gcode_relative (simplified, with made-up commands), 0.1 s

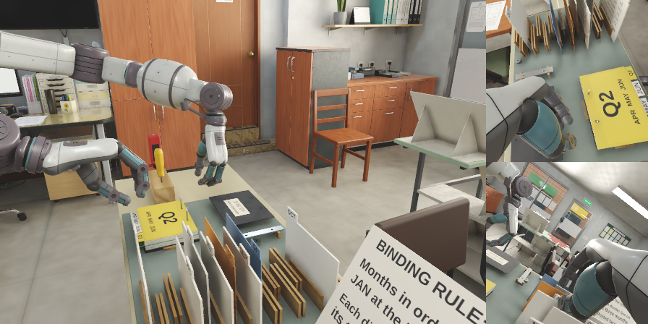R 530 71 1049, 46 16 -87, 82 30 49, 14, tips 21 41 153, 34 75 154, 9 75 155. L 637 440 931, -43 29 -85, -47 73 49, 18, tips 21 -39 153, 30 -77 154, 6 -77 155. Base. Camera 751 -590 1351, 2 94 -34, 100 -2 -2

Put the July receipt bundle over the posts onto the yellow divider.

T1 G91 G1 X4.3 Y-8.8 Z-3.3 A-1.5 B3.7 C-0.1 S13.9
